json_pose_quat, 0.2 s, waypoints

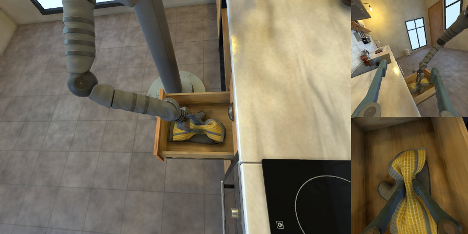R 514 -293 55, 40 28 -87, 58 -82 0, 15. L 378 112 554, 27 -96 -7, -89 -22 -41, 124. Camera 755 -553 976, -37 23 -90, 77 62 -16
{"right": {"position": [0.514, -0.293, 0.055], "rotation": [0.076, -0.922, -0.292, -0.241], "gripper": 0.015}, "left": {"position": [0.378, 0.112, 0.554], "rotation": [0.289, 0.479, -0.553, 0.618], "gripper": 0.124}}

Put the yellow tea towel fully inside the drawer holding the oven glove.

{"right": {"position": [0.513, -0.294, 0.054], "gripper": 0.038}, "left": {"position": [0.379, 0.112, 0.554]}}
